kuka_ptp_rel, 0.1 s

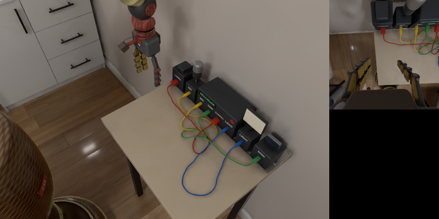R joints -39 32 28 84 0 34 6, 514 388 152, 2 1 -100, 54 -84 0, 86. Torso joints 330. Camera 541 -319 828, 2 63 -78, 100 -5 -1

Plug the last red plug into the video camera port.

GRIP(86.1)
